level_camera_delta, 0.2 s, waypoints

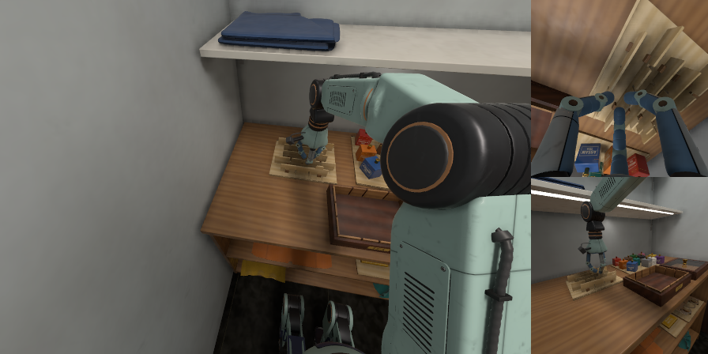R 162 477 475, 1 100 6, 18 -6 98, 18, tips 0 -17 145, 14 8 145, -15 8 145. Base. Camera 565, 0 78 63, 100 0 0

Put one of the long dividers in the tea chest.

R517499521496500500506t500498501i503502502m498501501 B500500500
